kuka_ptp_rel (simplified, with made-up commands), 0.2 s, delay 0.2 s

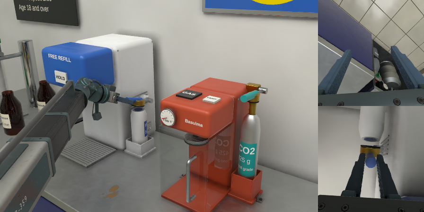R joints 8 132 165 -48 -43 56, 896 -415 252, 65 -61 -46, 68 73 -1, 22. L joints 0 132 210 0 -90 0, 794 170 123, 0 0 -100, 0 100 0, 80. Torso joints 753. Camera -335 -412 712, 92 -10 -37, -11 -99 -3

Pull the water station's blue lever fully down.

R: PTP_REL {A1 0.17, A2 2.1, A3 2.0, A4 2.56, A5 -1.54, A6 -1.88}
R: GRIP(0.0)
